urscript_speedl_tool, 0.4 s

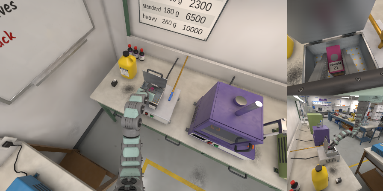R 53 746 442, 33 69 64, 90 -1 -44, 31. Camera 945, 0 88 47, 100 0 0

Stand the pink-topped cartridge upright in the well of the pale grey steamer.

speedl(in_tool([-0.069, 0.001, 0.070, -0.01, 0.01, 0.00]), a=5)
rq_move(129)
